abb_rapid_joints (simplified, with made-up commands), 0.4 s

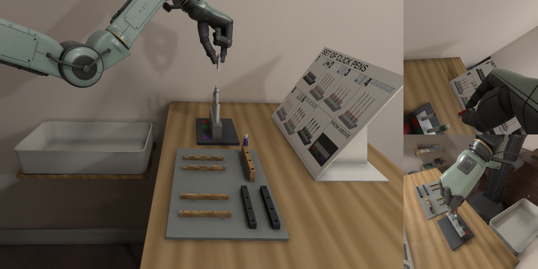R joints -28 57 76 -23 -94 2, 789 288 1059, 14 -25 -96, 97 20 9, 0, tips 20 44 149, 22 68 151, 8 54 76, -14 52 68. Torso joints 541. Camera 544 -578 1225, 20 88 -43, 98 -21 3
MoveAbsJ [-28.2,57.0,76.4,-23.3,-93.9,1.7], v10, fine, tool0;
g_MoveTo 0.0;
Set_thumb [19.7,44.1,148.9];
Set_index [21.5,68.4,150.5];
Set_middle [8.4,53.7,76.5];
Set_ring [-13.6,52.2,67.5];
Set_torso [541.3];

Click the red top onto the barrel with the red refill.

MoveAbsJ [-31.9,55.9,67.3,-32.0,-90.1,16.7], v200, fine, tool0;
g_MoveTo 0.4;
Set_thumb [20.7,52.3,146.7];
Set_index [22.8,60.4,148.2];
Set_middle [8.4,53.2,76.8];
Set_ring [-13.6,52.3,67.6];
